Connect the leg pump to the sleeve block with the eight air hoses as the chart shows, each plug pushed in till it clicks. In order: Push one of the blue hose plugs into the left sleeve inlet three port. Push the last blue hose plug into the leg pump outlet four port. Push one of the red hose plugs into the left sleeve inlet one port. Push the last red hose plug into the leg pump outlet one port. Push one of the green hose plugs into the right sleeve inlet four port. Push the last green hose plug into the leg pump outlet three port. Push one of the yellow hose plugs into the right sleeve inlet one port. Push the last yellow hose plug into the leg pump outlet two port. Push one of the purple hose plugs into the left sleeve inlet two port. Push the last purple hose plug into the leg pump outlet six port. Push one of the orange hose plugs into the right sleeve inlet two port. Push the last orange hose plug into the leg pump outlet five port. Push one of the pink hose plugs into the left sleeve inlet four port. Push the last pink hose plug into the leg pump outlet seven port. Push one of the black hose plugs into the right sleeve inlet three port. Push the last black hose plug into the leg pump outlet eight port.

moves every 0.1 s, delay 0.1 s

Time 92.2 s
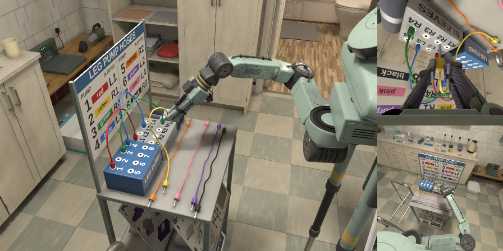C537 R483676493430570485530511405015e607660533

R479515482491509513500
R477518487492508511500
R478517492494506509500
R480514495496504506500
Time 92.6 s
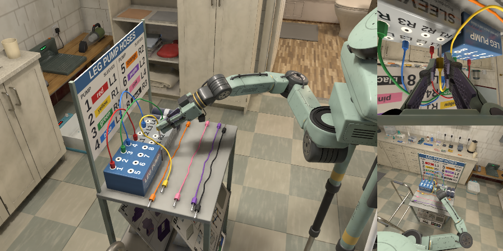C537 R474683486417554487517502401015e603670534

R484510497498503503500
R489506499
R495502500e496500500
Re499498500
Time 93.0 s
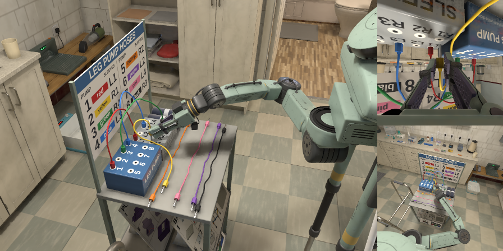C537 R468686485414550488513500401015e598676534

R500500501
R500500501500500501500
hold
hold
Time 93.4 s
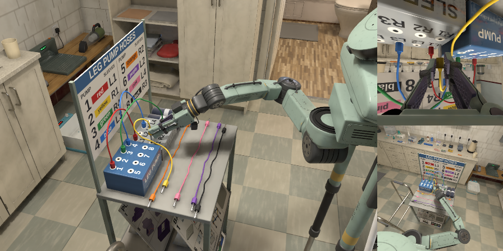C537 R468686485414550488513500401015e598676534

R500503500
R500506500
R500509500
R500510500500500499500
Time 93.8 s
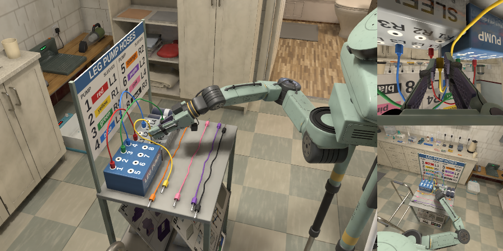C537 R468687485414549489513500401015e598678534

R499508500501500494500e494488500
R499504500502500488500e487471500
R500501500503500484500
R500500500503500482500
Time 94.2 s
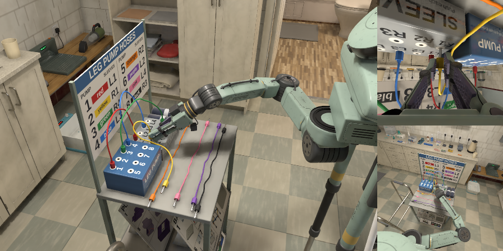C537 R467691485420559490513500401015e595673533

R500500500503500480500
R500500500503500480500
R499501500503500481500
R499501500503500481500e470474486
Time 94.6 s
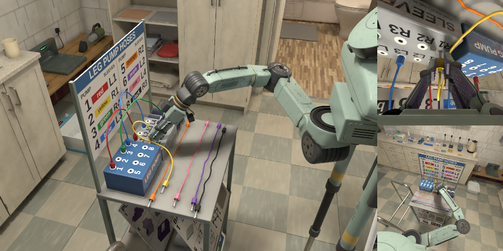C537 R467690485440580492514500401014e584659531

R499502500503501481500
R499503500503501481500
R499506500503500484500
R499510500502500488500
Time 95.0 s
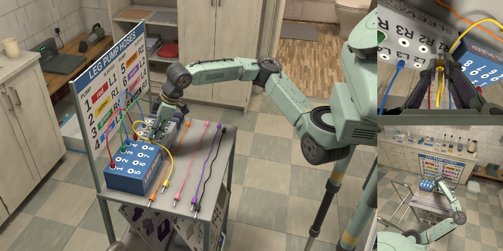C537 R467689485464593495513500401014e572650525

R499515500501500494500
R499517500
R499521500e499505501
R499521500
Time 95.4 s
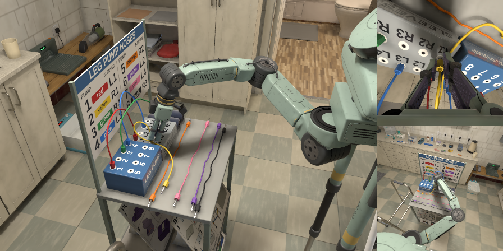C537 R467692485470595496514500401014e567649522

R499513500
hold
R498512500500500498500
hold
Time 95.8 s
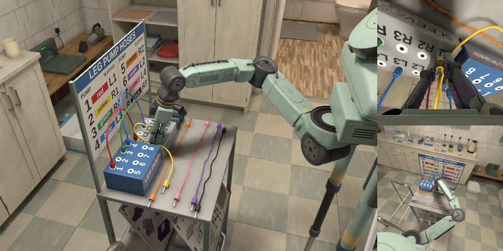C537 R467694485470595496514500401014e567649522

hold
R498506500
R498502500500500499510
R499501500500500499508
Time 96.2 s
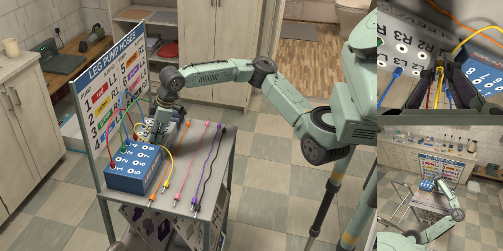C537 R467694485471596496514500401014e567649522

hold
R499500500
hold
R503498501
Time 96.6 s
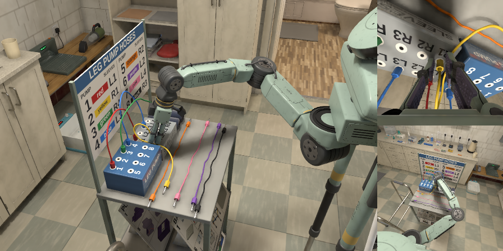C537 R466694485472596496514500401022e566649522

R507495501
R511491501499501500500
R514488501498503500500
R517487501497506499500
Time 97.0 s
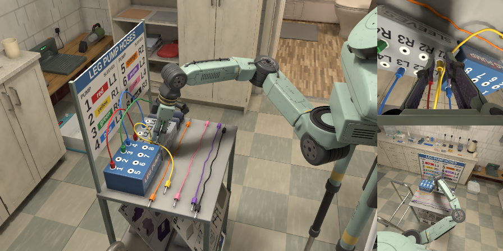C537 R470691485472596496512499401022e568648523

R518486500495509498500e513492503
R516487498493512497500e512491502
R514488497492514496500
R514489497491515496500
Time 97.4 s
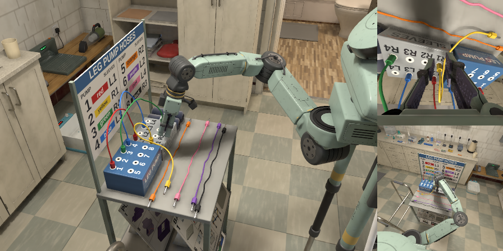C537 R477685484473596492497491400022e574645524

R513490496490515496500
R512491495490516496500
R511492493491516496500
R509496490491515496500e507496501
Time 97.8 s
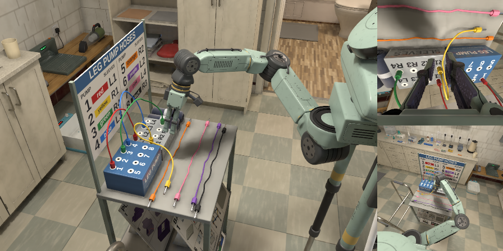C537 R483681482476596484473478406022e578644525

R506499487490515496500e505496500
R502502484490516497500
R500505482491516497500
R500506480491515496500
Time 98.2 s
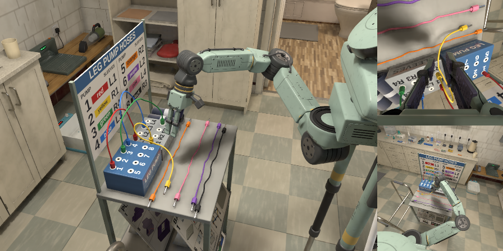C537 R485680476476594476451467420022e581643526

R500506480491515496500
R500507480490515497500
R500507480490516497500
R500506481491516496500e502498500
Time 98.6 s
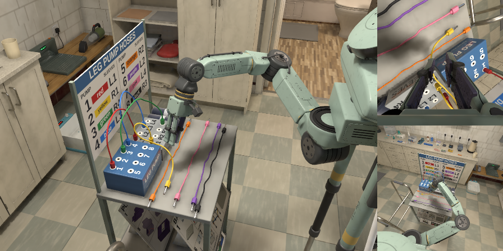C537 R485683468474592469432460438022e580644526

R500506480491515496500e502497500
R501506480490515497500e502498500
R501506480490515497500e502501501
R501506480491516497500e501500500
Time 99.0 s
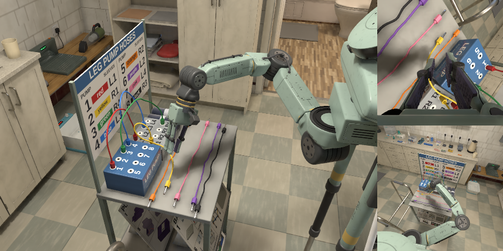C537 R485686459471588463418457462022e580643526

R500507480491516497500e502498500
R501507480490515497500e502496499
R501507479490515496500e501496499
R500508481491515496500e500497499
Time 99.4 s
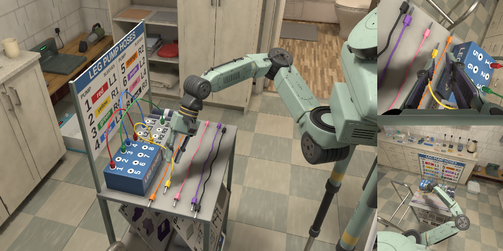C537 R485689450466584458410458489022e581642526

R499510484491515497500e498505501
R498514488492513498500e497514504
R497519492493512498500e497514504
R495521497494510498500e498509502
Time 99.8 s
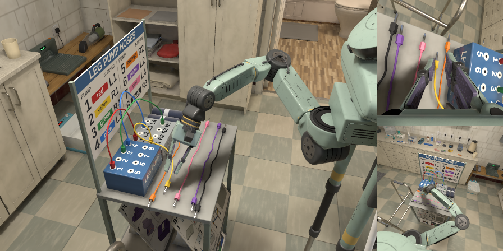C537 R484694443461581456408463513022e580644526

R495520500495508498500e498506501
R496515501496506499500e499505501
R497510501498504499500e500502501
R499505501
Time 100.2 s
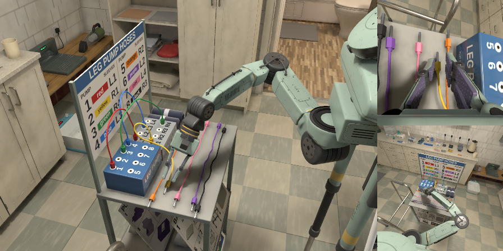C537 R482702443458578455410466526022e579647527

R500501500500500500500
R500500500
hold
hold
R501503501500498500500
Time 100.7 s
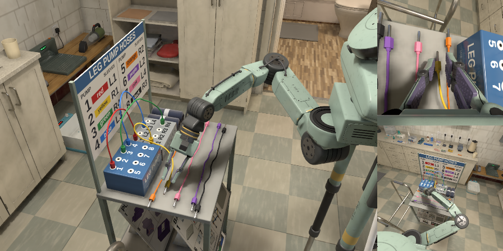C537 R482703443458578455410467527022e579648527

R502506501500496500500
R501509502500496500500
R499511502500497500500
R498510502
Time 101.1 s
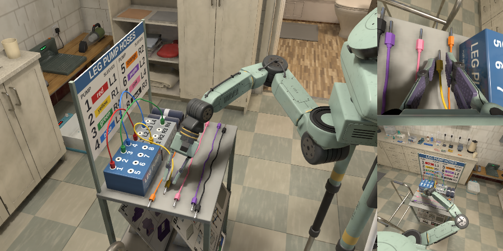C537 R482705444460578453409467523022e579651528

R498508502
R498505502
R499503502
R499502501
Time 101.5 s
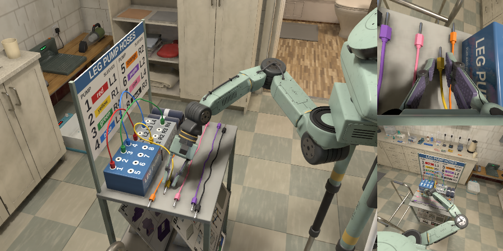C537 R482709445460578452408467522022e578653528

R500501500
hold
hold
R500500500500500500490
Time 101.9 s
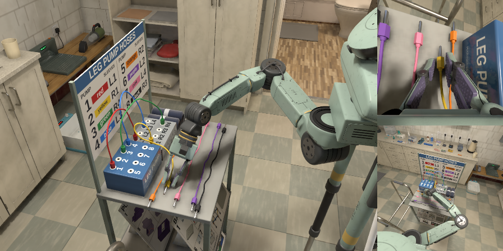C537 R481709445460578453408467522022e578654528

hold
hold
hold
hold
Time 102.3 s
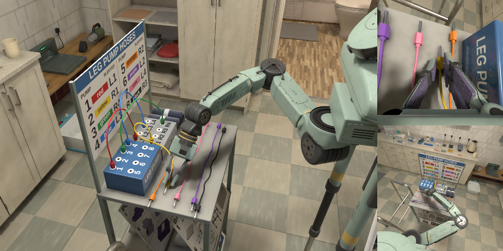C537 R481709445460578453408467522014e578654528

R500500500500500500497
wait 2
R500496500501499501493
R501490499503498501493
R502483499505497501493e499484496
R501478498507495502500e498478494
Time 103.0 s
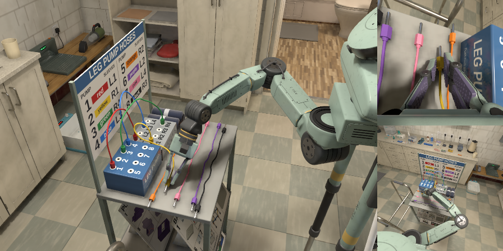C537 R482706445460579454408465519014e578652528

R501473498510494502500
R501470498512493503500
R500470498513491503500e491487492
R499470498515490503500e485499494
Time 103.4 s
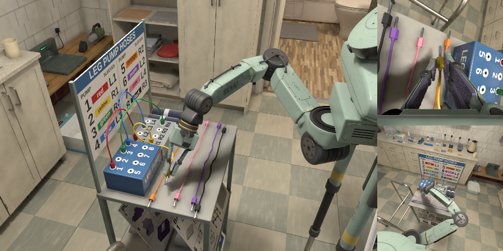C537 R482694444461584463409459503014e576642524

R499473498515491504500e483498492
R498473497516491504500e483494490
R498474497516491504500e480497489
R497476497516490504500e479500489
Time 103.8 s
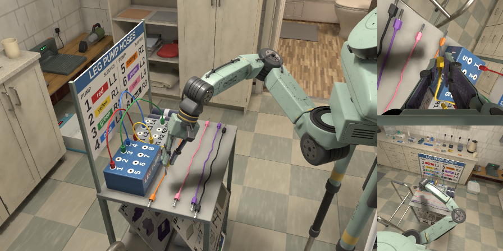C537 R482682443461589478412457481014e570640521

R494479499516490504500e479498488
R491484500516491504500e479499487
R486489500516490504500e481495486
R483493501516490504500e481497486
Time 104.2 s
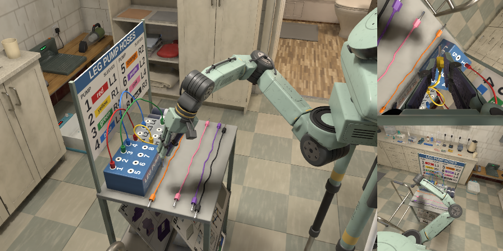C537 R479674443458590493419459458014e561640516

R482495502516491504500e481501487
R482497502515491504500e485498488
R482497502515491504500e488495488
R482496502516490505500e485503489
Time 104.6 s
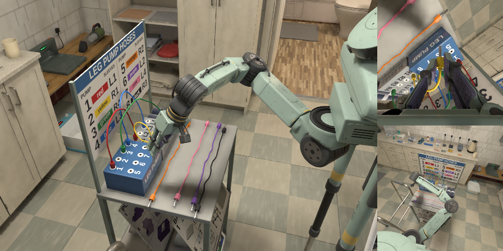C537 R471672444453588508429468438014e553639510

R482497502516490505500e487503490
R481498503516490504500
R481500503516491504500e492496490
R481503504515491504500e490508494
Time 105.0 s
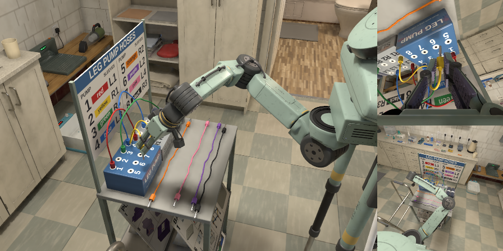C537 R463670445446581521441481422014e547638505

R479508506514491504500e491511497
R477513509513492504500e494507498
R474514510511493504500e495505498
R473514511507495502500e495507498
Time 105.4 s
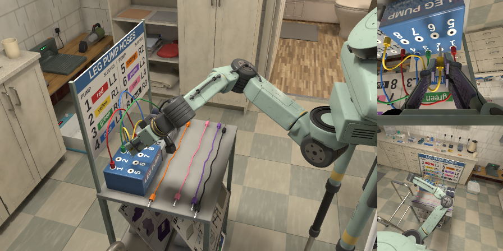C537 R453674448439573530452496412014e543641503

R475510512504497501500e496506498
R479506511e496505498
R485503508
R489502505500500501500
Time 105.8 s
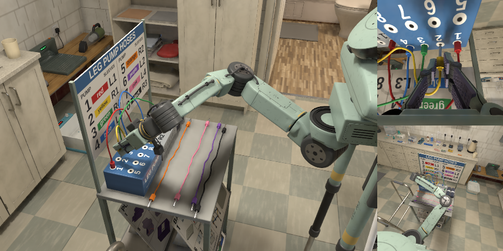C537 R443678453437571532455500410014e541644501

hold
hold
hold
hold
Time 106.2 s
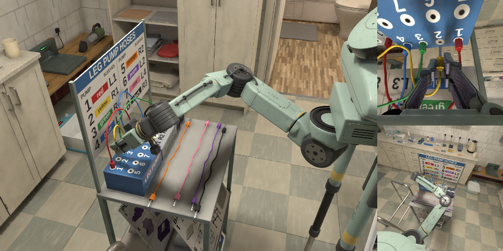C537 R441679454436570532456500410014e540645501

R500503500
R500506500
R500508500
R500509500500500498500
R499508501498500493500
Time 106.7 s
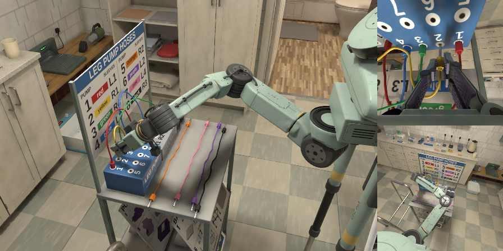C537 R441681454436570532455500410014e540646501

R499505501495500488500
R500502500492500485500e493500491
R500501500491500483500
R499502500492500482500
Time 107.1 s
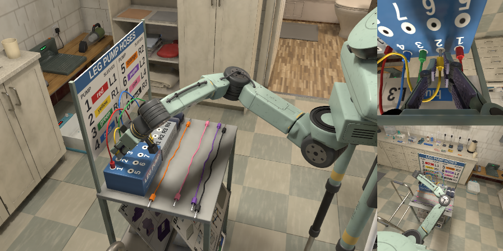C537 R441683454448581527455501410014e538647499

R499504500492500483500
R499506500493500486500
R499510500495500490500
R500515500497500494500
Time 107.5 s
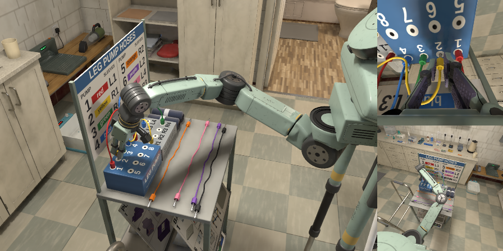C537 R440683454468593516456501410014e533648493

R500517500
R499519500
R499519500e500505502
R500513500
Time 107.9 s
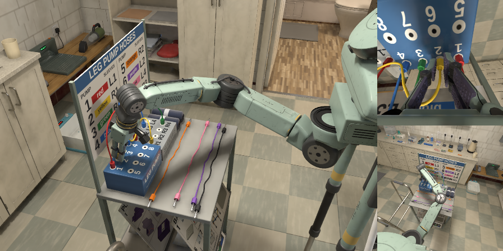C537 R440687454473595514456500410014e531651492

R499512501500500499500
hold
hold
R499506500
R499502500500500498510
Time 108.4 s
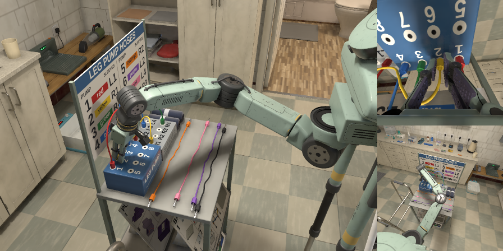C537 R440688454472595514456500410014e532650492

R500501500500500499508
hold
hold
R500499500
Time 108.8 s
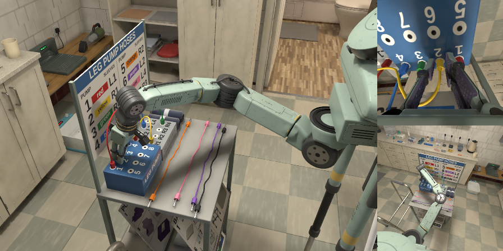C537 R440688454473595514456501410022e532650492

R502497499
R506495498
R512491496500499499500
R517489495500497498500
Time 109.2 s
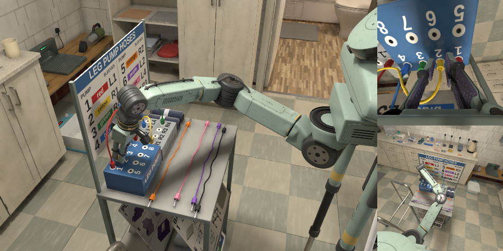C537 R442686453473595514456501410022e532650492

R522489496501494496500
R527489498501492494500e509491509
R530491499501488492500e510492510
R533493501502485491500e509495510
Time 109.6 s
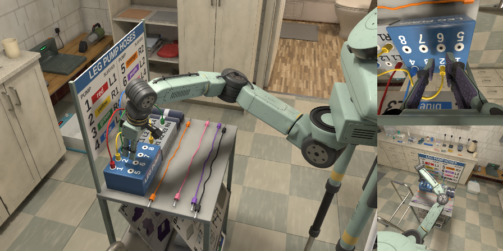C537 R453681452478597512466504406022e535647496

R533495502502485490500e509498510
R532495503502485489500e509495508
R532495505501484489500e512487508
R532497509501484489500e515486510
